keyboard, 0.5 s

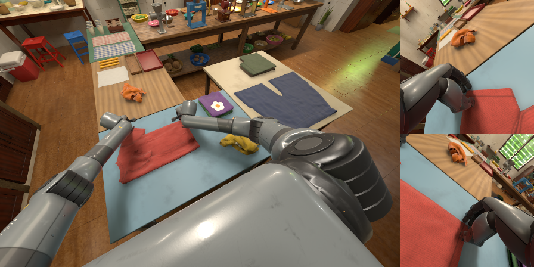R -118 670 551, -1 100 1, -46 -1 89, 23, tips 17 27 124, 25 66 124, 6 67 124, -14 66 121. L -440 671 484, 0 100 0, 45 0 -89, 22, tips 17 -28 123, 25 -66 125, 6 -66 124, -14 -66 121. Base. Camera 688, 0 83 55, 100 0 0

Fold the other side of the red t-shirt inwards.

R> d1 f1 x3 thumb 0 1 0 index 0 1 0 middle 0 -1 0 ring 0 -3 0 L> x1 thumb -1 1 0 index 0 0 1 middle 0 1 0 ring 0 4 0
